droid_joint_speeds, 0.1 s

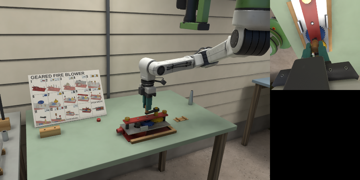R joints 29 70 -107 123 64 -90 8, 706 191 153, 1 -4 -100, 100 -1 1, 22. Torso joints 564. Base. Camera -178 723 609, 84 -43 -33, -45 -89 4

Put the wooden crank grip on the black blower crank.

[0.00, -0.03, -0.04, -0.03, -0.05, 0.02, 0.00, 0.88, 0.000, 0.000, 0.000, 0.00]
